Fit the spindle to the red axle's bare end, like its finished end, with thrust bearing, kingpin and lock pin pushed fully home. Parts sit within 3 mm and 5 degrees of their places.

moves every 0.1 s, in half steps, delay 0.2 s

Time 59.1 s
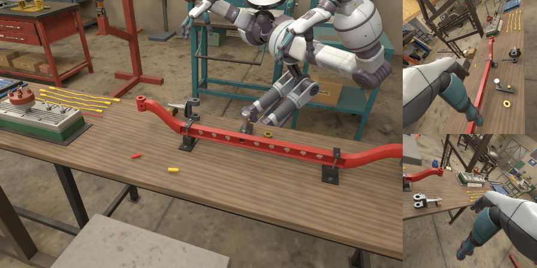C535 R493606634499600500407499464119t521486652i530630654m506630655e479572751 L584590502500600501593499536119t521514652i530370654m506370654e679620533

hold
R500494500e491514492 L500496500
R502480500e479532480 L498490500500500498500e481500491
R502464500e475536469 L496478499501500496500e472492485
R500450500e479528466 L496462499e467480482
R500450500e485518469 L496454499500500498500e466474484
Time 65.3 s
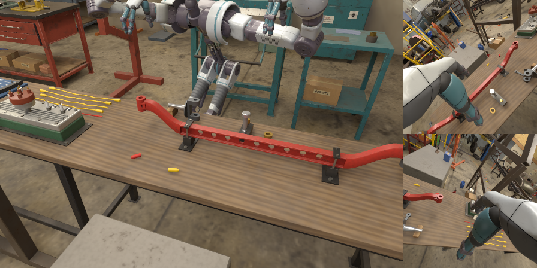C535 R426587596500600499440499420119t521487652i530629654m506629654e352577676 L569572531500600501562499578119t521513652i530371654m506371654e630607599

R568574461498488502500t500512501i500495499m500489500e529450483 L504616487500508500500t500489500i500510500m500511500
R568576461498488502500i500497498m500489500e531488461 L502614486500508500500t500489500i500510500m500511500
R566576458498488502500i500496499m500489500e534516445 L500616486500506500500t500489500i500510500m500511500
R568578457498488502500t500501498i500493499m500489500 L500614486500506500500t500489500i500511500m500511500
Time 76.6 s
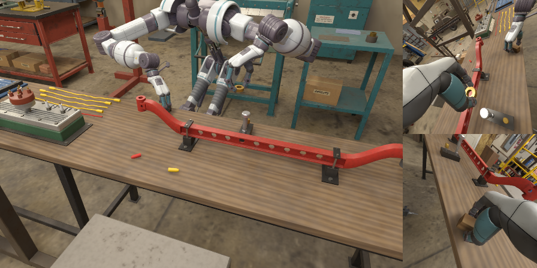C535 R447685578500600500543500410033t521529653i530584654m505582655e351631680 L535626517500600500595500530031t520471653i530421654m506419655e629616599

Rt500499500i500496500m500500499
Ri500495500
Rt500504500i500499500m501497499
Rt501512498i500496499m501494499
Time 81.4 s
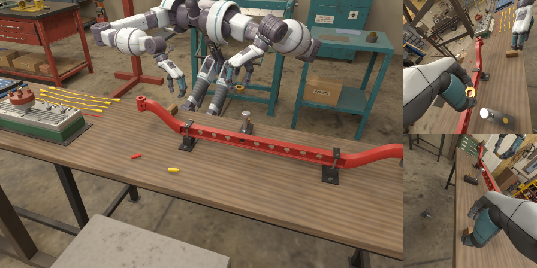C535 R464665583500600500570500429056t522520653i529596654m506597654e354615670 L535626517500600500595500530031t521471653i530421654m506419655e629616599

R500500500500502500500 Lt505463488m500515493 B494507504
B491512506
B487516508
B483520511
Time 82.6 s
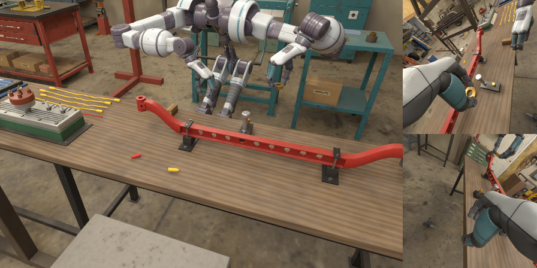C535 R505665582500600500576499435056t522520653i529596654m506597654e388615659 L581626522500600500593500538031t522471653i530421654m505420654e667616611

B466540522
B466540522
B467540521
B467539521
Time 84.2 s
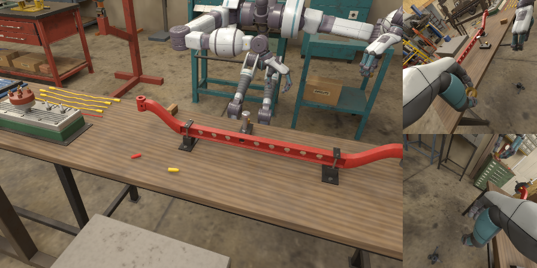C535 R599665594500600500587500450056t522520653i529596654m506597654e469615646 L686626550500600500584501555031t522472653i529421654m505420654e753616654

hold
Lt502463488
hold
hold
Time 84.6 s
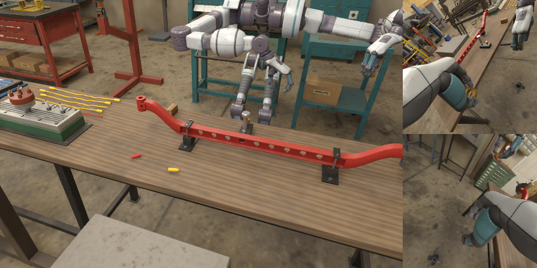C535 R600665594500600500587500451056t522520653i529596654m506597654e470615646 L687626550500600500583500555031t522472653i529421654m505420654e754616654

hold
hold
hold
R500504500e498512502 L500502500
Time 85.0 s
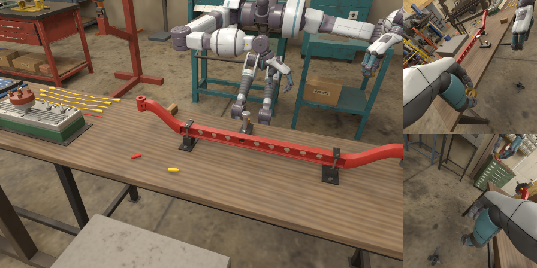C535 R600665594500600500587500451056t522520653i529596654m506597654e470615646 L687626550500600500583500555031t521472653i529421654m505420654e754616654

R500512500e502540500 L500512500e498516498
R500524500e504566501 L500524500e497534495
R500534500e506580501 L500534498e495548493
R500542500e506584501 L500542498e495554493
R500552500500500500500e506590501 L500550500e495560493
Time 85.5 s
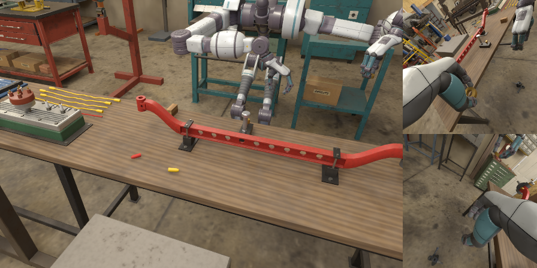C535 R600668594500600500587499451056t522520653i529596654m506597654e470622646 L687628550500600500583500555031t521472653i529421654m505420654e753619654

R502554500e506590499 L500554500e495564495
R500552500e506582499 L500550500e493562493
R500542500e505568497 L500542500e495554493
R498540500e503564496 L500540500502500498500t501463489m501514495e495552493
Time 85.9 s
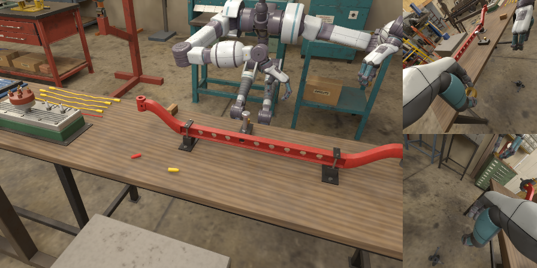C535 R600678594501600500587500451056t522520653i529596654m506597654e471640646 L687638550500600500583500555031t521472653i529421654m505420654e752632653

R500542500e505566495 L500542500e495554491
R500548500e505570495 L498546500e495558493
R500548500502500500500e505572495 L498548500500500500500e495560495
R500542500e505566495 L500544500e495558495
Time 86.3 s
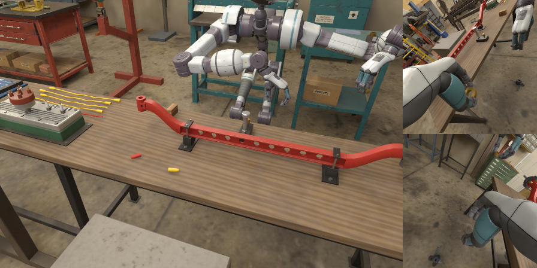C535 R600687594501600500587499451056t522520653i529596654m506597654e472655646 L687647550500600501583499555031t520472653i529421654m505420655e751643652

R500540500e503560494 L500538500e495554493
R500542500e503562494 L500540500t505463488e495554493
R500544500e503564492 L500542500e495554493
R500544500e503566492 L500544498e495558493
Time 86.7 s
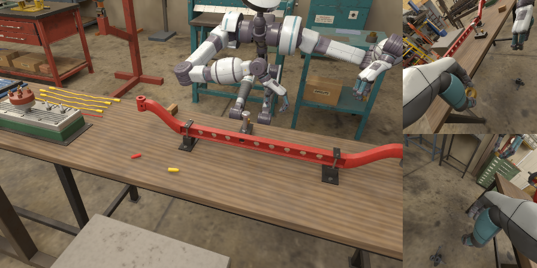C535 R600696594501600501587500451056t522520653i529596654m506597654e473668645 L687657549500600500583500555031t518472653i529422654m505420655e750655650

R500544500e504566490 L500542498e493558491
R500542500e506568491 L500542500e493560491
R500544500e506568491 L500544500e493560493
R502540500e506566491 L500540500e493556491
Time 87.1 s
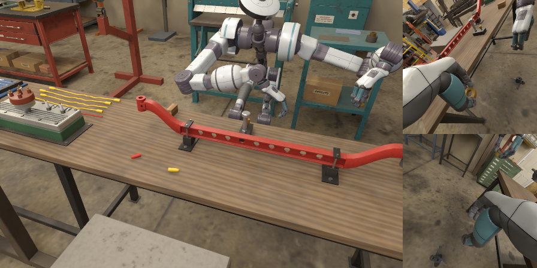C535 R600705594501600501587500451056t522520653i529596654m506597654e474682643 L687666549500600500583500555031t519472653i529422654m505420655e749667649

R500540500e506564489 L500538500e493554491
R500538500e506566489 L500538502e493558491
R500540500e508570489 L500540502e493560491
R500534500e508568487 L500534500e494558489
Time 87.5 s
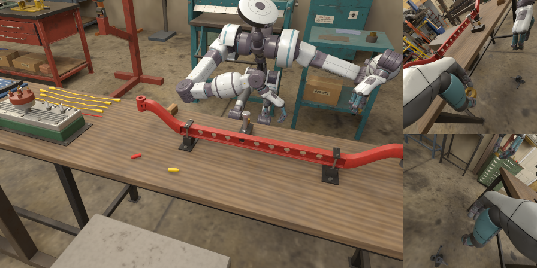C535 R600713594501600501587500451056t522520653i529596654m506597654e475695641 L687674549500600500583500555031t519472653i529422654m505420655e747679647

R500526500498500500500e509560483 L500524500500500500500e494548487
R500514500e510544490 L502512502e495534491
Re511524496 Lt506463488
hold
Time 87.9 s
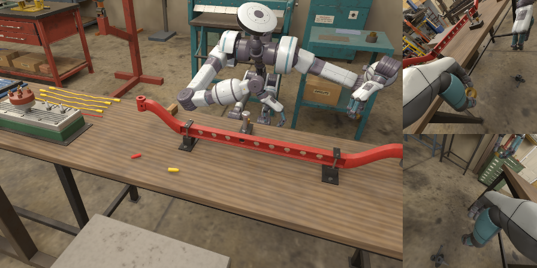C535 R600720594501600500587499451056t522520653i529596654m506597654e476709639 L687681549500600500583500555031t519472653i529422654m505420655e746691645

L500500502500500500500
R500502500
hold
R500508500
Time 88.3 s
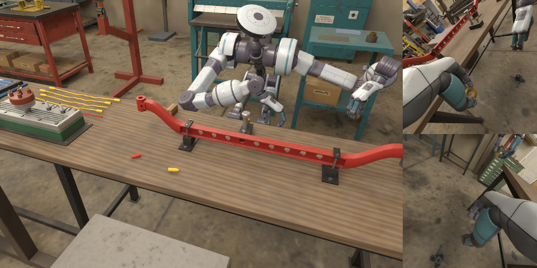C535 R600721594501600500587499451056t522520653i529596654m506597654e477712638 L687681550500600500583500555031t520472653i529421654m505420655e746692644

R496532501
R489560502502498498500
R484588501505498495500
R480602501507498493500
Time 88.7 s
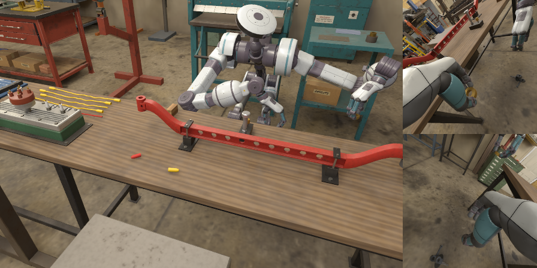C535 R600723594501600500587499451056t522520653i529596654m506597654e477713639 L687681550500600500583500555031t520472653i529421654m505420655e746692644

R479610503507498493500
R479610503505498493500
R480612501505500495500e484544560
R478610498505500495500e487538555
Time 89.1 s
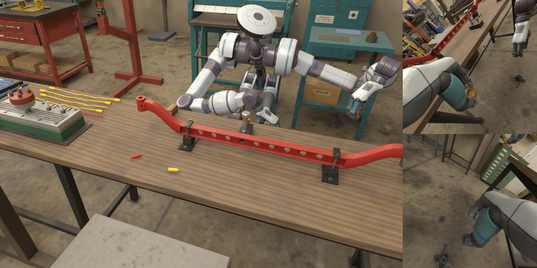C535 R597742594505600504588498452056t522520653i529596654m506597654e473724650 L687681550500600500583500555031t520472653i529421654m505420655e746693644

R478608496505498495500e489536551
R478610498505498493500e494538550
R478608496505498493500e497534544
R477608494505500493500e499532540
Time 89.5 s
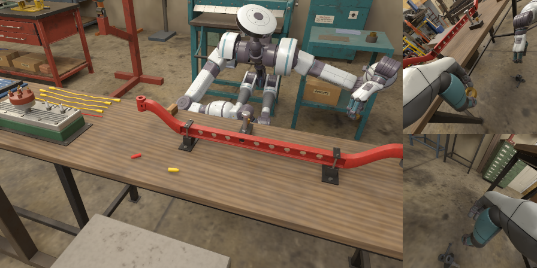C535 R592765594509599508588496453056t522520653i529596654m506597654e471733662 L687681550500600500583500555031t520472653i529421654m505420655e746692644

R479608492505500493500e504530535
R477610494505498495500
R477608492505498495500
R477608490505498495500
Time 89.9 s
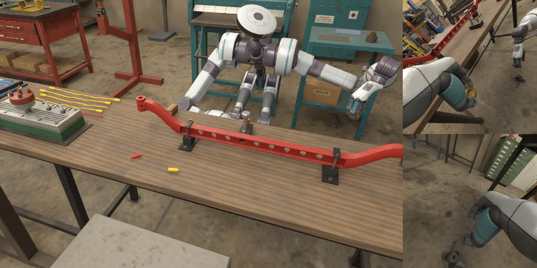C535 R588787593514598513588494453056t522520653i529596654m506597654e471740670 L687681550500600500583500555031t520472653i529421654m505420655e746693644

R475608490505500493500
R475608490505500495500
R475608490505500495500e527524507
R476606488505498495500
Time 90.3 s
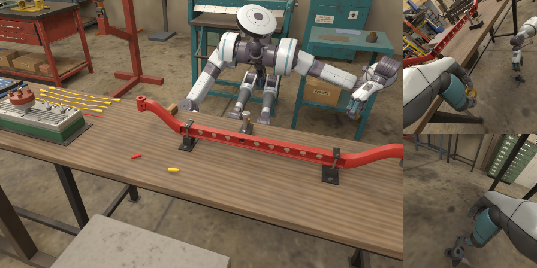C535 R583809591517597517589492454056t522520653i529596654m506597654e474746674 L687681550500600500583500555031t520472653i529421654m505420655e746692644

R474608485505498495500
R476606486505498495500
R474606485505500495500
R476598486505500495500e555522485
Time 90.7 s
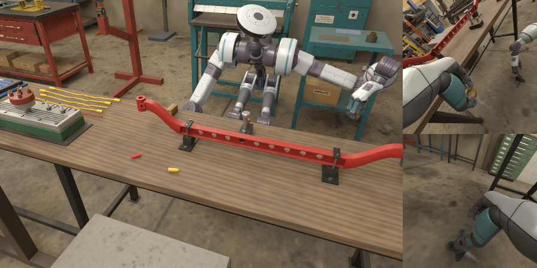C535 R578831589521595521589490455056t522520653i529596654m506597654e482751675 L687681550500600500583500555031t520472653i529421654m505420655e746692644

R482580489e550514482
R488556490500498498500e537508484
R493528495500500500500 L500500500
hold
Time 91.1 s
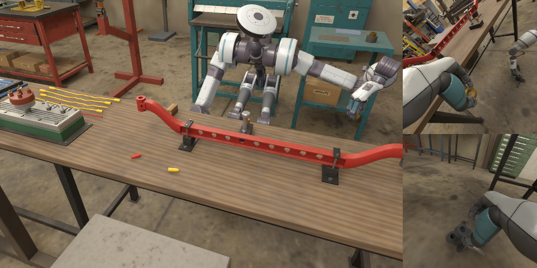C535 R574851586525593525589488455056t522520653i529596654m506597654e493756673 L687681550500600500583500555031t520472653i529421654m505420655e746692644

hold
hold
R511522506
R520544512500500502500
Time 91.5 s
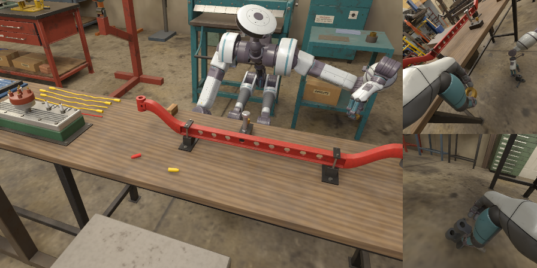C535 R573854586525593526589488455056t522520653i529596654m506597654e496757672 L687681550500600500583500555031t520472653i529421654m505420655e746692644

R527570521
R523580522t500502500i500499500m500499500
R522574524t500505500i500495500m500496500
R517558517
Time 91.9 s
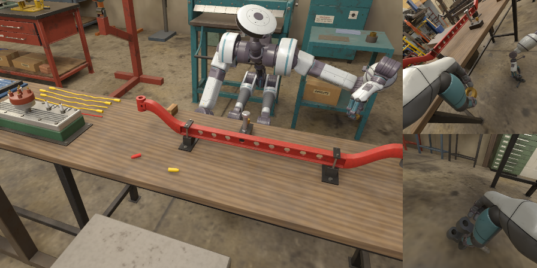C535 R576862587525594525589489455056t522520653i529596654m506597654e501759671 L687681550500600500583500555031t520472653i529421654m505420655e746692644

R512544512t500504500i500495500m500496500
R510538512t500504500i500495500m500496500
R507522505m500496500
R502510502t500503500i500496500m500496500
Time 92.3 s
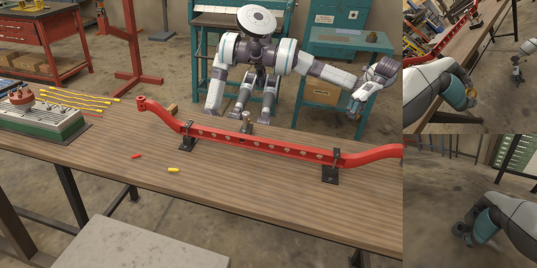C535 R580875591525593526589489455047t522524653i529591654m506593654e513762671 L687681550500600500583500555031t520472653i529421654m505420655e746692644

Rt500503500i500496500m500496500
Rt500504500i500496500m500496500
Ri500496500m500496500
Rt499504500i500496500m499496500
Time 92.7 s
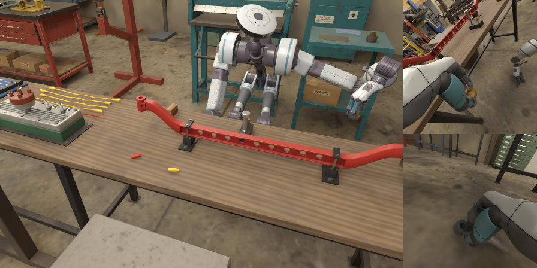C535 R580878592525594525589489455039t522528653i529586654m506588654e515763670 L687681550500600500583500555031t520472653i529421654m505420655e746692644

Rt499504500i501496500m499496500
Rt499504500i501495500m500496500
Rt500499500i500495500m500496500
Ri500495500m500496501
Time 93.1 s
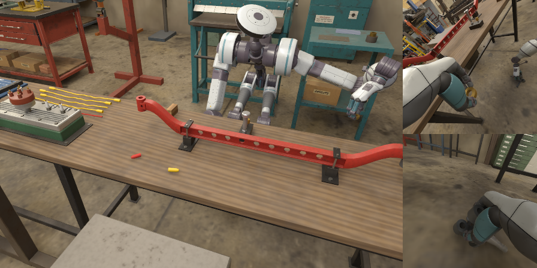C535 R580878592524594525589489455030t522531653i530581654m506583654e515763670 L687681550500600500583500555031t520472653i529421654m505420655e746692644

Ri500495500m500501500
Ri500495500
Ri500495500
Ri500495500
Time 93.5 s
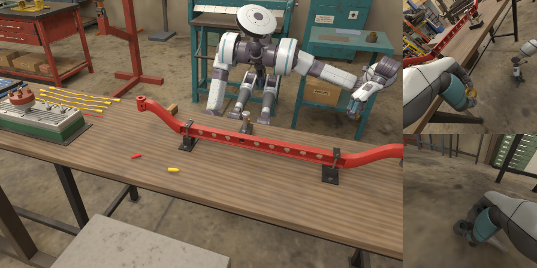C535 R581878592524594525589489455026t522531653i530575655m506580655e515763670 L687681550500600500583500555031t520472653i529421654m505420655e746692644

Rt499502500i500499500
Rt500512498i500494498m500497500
Rt501522494i499488495m500494498
Rt502531490i499482492m500491497
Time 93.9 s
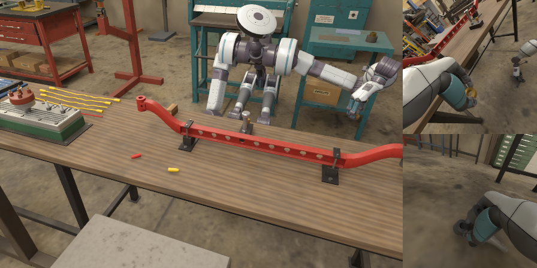C535 R581878592524594525589489455025t522530653i530570655m506582654e515763670 L687682550500600500583500555031t520472653i529421654m505420655e746692644

Rt502526490i499484492m501491496
Rt502519492i500487493
Rt503520492i500484493m501490497
Rm500490497
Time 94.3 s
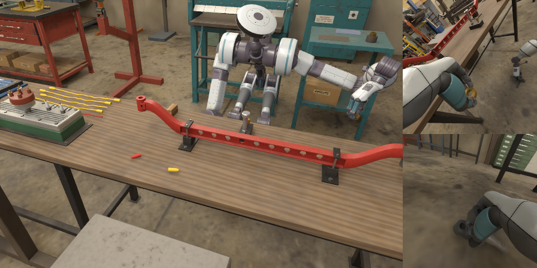C535 R581878592524594526589489455000t522550649i529563652m506577653e516763670 L687682550500600500583500555031t520472653i529421654m505420655e746692644

Rt502520492i497483493m500489497
Rt503520492i493484493m500488496
Rt503517494i493487495m500490497
R500498500495498503500t505520492i495483492m500489496
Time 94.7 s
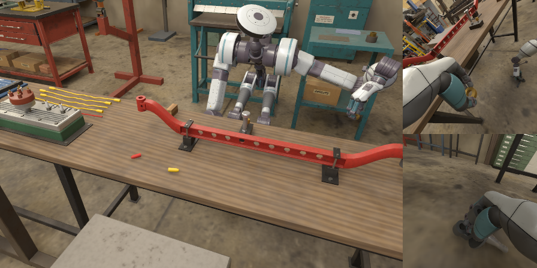C535 R581878592525594525589489455000t522552648i535560651m506575653e516763670 L687682550500600500583500555031t520472653i529421654m505420655e746692644

R502498502493498505500t506521491e478500508
R503498505493500507500t507524490i500480491
R505498505493500507500
R507496505490498509500
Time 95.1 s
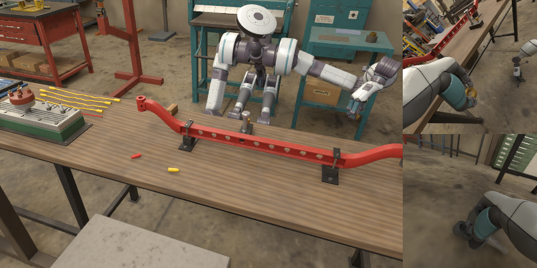C535 R580878593524595522589488456000t519551649i529561653m505574653e513763672 L687682550500600500583500555031t520472653i529421654m505420655e745693644

R509496506490498509500 Lt505463488i501521492m501515493
R509494506490498509500
R509494506490498509500
R507494505490498510500
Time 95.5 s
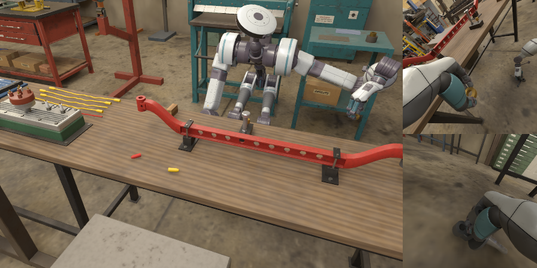C535 R580878594521596516589488457000t520550649i530561653m505573653e509764676 L687682550500600500583500555031t520472653i529422654m505420655e746693644

R507492505490498510500t507524490i498480490
R509492506488498510500
R510492504488498510500
R508490503490498509500
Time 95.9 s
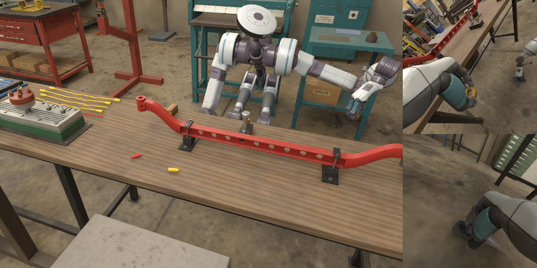C535 R581878595517598510590489458000t520550649i530561653m505573653e506765680 L687682550500600500583500555030t521472653i531422654m505420654e746693644

R506488501490498509500
R506488503490498510500
R506488503490498510500
R506486503488498510500t508524490m501491497
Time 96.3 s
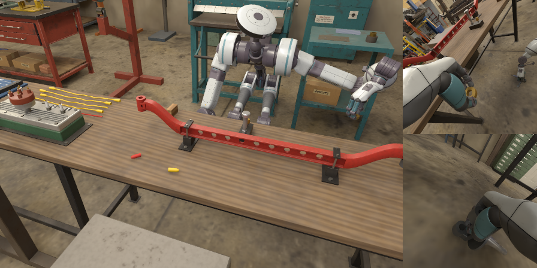C535 R582879596513599503591489459000t520550649i530561653m505573653e503765683 L687682550500600500583500555030t521472653i531422654m505420654e746693644

R505482505486500510500
R507478507486500512500
R507472507484500511500t504524490m501491495e469492515
R505468507482498511500
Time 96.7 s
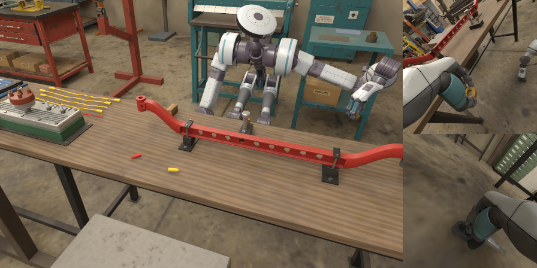C535 R582878597508600495591490460000t521550649i530561653m506572654e500765686 L687682550500600500583500555030t521472653i531422654m505420654e746693644

R505464507482498511500
R505444509484500509500
R503432507486500508500
R502426502489500506500
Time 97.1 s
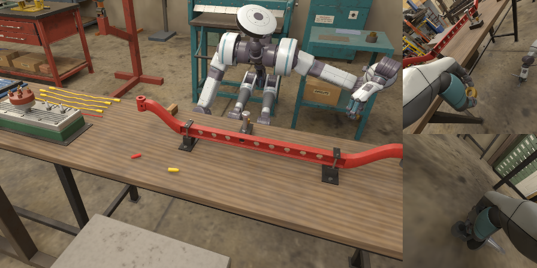C535 R583874598502599485592493462000t521550649i530561653m507572653e496765689 L687682550500600500583500555030t521472653i531422654m505420654e746692644

R502430502491500505500
R502432502493500503500
R502438500495500503500 Lt506463488i498521492m502514494
R502458500495500503500
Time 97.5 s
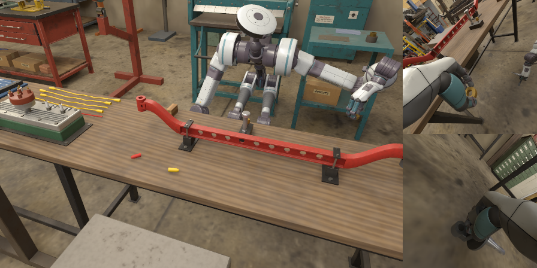C535 R584863599499598479592493462000t521550649i530561653m507571653e492765697 L687682550500600500583500555030t521472653i531422654m505420654e746692644

hold
hold
hold
hold
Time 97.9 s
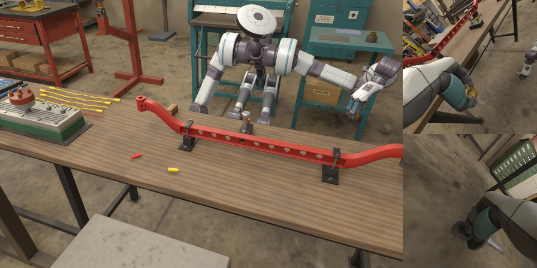C535 R584856599498597477592493462000t521550649i530561653m507572653e490765699 L687682550500600500583500555030t522472653i530422654m506420654e746692644

hold
R500484502 L500494502
R500476500e499488506 L502486502e500492500
R500464500495500503500e501476506 L501474504498500500500e500482502
R500452498e505462507 L501462504e499468504
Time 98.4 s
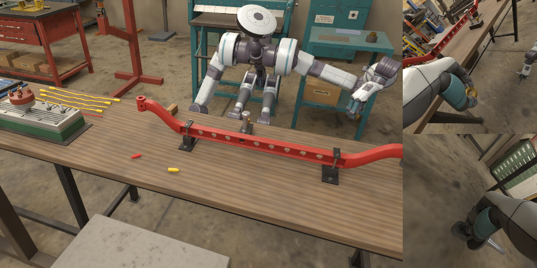C535 R584855599498597478592493462000t521550649i530561653m507572653e490765699 L687681549500600500583500555031t522472653i530422654m506420654e746692644

R500444500e507454509 L499454504e501456504
R498434498e505448509 L500446502e503444505
R498430498e503448509 L501442504e505440505
R500436500e503450509 L501448504500500502500e503446507
